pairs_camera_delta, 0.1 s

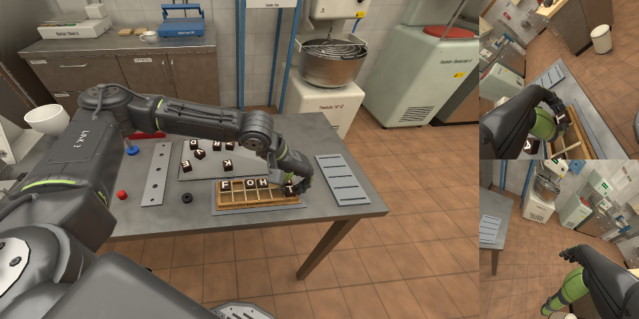R 533 44 144, 0 69 73, 45 -65 62, 96, tips 15 -12 123, 21 106 124, 4 106 125, -13 107 122, -28 104 102. L 140 80 538, 0 69 72, -99 9 -8, 25, tips 15 -25 125, 24 -65 126, 6 -65 126, -10 -42 58, -22 -41 53. Base. Head 27 47. Camera 484, 0 -69 -73

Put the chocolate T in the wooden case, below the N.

R: position x=+0 y=+0 z=+0 rotation rx=+0.0 ry=+0.1 rz=-0.1 | L: position x=+0 y=+0 z=+0 grip=+4 thumb thumb_x=+0 thumb_y=+3 thumb_z=+0 index index_x=+0 index_y=-3 index_z=+0 middle middle_x=+0 middle_y=-3 middle_z=+0 ring ring_x=+0 ring_y=+0 ring_z=+0 little little_x=+0 little_y=+0 little_z=+0 | base forward=+0 left=+0 turn_left=+0.0
